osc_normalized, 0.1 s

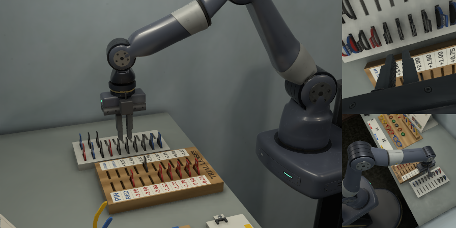R 568 -125 86, 0 0 -100, -100 9 0, 13. Camera 872 856 609, -37 -83 -41, -91 41 0

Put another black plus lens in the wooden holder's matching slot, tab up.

[0.072, -0.135, -0.005, 0.000, 0.000, 0.000, 0.77]
